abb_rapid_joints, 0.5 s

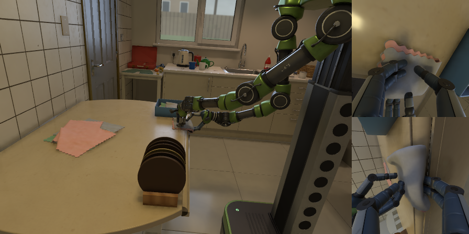R joints 22 -15 78 142 -47 34, 519 -283 794, 88 9 -47, -47 -4 -88, 45, tips 0 -31 145, 12 31 146, -12 30 146. L joints -37 36 38 66 -30 103, 591 -265 804, 15 -37 -92, 35 -85 40, 14, tips 0 16 145, 12 -15 147, -12 -15 146. Torso joints 656. Base. Camera 571 1019 1342, 3 -93 -36, -100 -6 6
T_ROB_R: MoveAbsJ [21.9,-15.4,78.5,142.1,-47.0,34.2], vmax, fine, tool0;
T_ROB_R: g_MoveTo 44.6;
T_ROB_R: Set_thumb [0.0,-31.2,145.2];
T_ROB_R: Set_index [11.5,30.5,146.3];
T_ROB_R: Set_middle [-11.5,30.5,146.2];
T_ROB_L: MoveAbsJ [-37.3,35.5,37.9,65.7,-29.6,103.0], vmax, fine, tool0;
T_ROB_L: g_MoveTo 13.8;
T_ROB_L: Set_thumb [0.0,15.9,145.2];
T_ROB_L: Set_index [11.5,-14.7,147.0];
T_ROB_L: Set_middle [-11.5,-15.2,146.3];
Set_torso [656.5];
Set_base [0.0,0.0,0.0];

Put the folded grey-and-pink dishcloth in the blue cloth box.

T_ROB_R: MoveAbsJ [22.1,-16.2,80.4,141.2,-46.1,35.4], vmax, fine, tool0;
T_ROB_R: g_MoveTo 44.5;
T_ROB_R: Set_thumb [0.0,-31.4,145.1];
T_ROB_R: Set_index [11.5,30.7,146.2];
T_ROB_R: Set_middle [-11.5,30.3,146.2];
T_ROB_L: MoveAbsJ [-37.3,35.5,37.9,65.9,-29.6,102.8], vmax, fine, tool0;
T_ROB_L: g_MoveTo 16.1;
T_ROB_L: Set_thumb [0.0,16.0,145.2];
T_ROB_L: Set_index [11.5,-17.6,146.9];
T_ROB_L: Set_middle [-11.5,-17.4,146.6];
Set_base [-0.2,0.0,0.0];
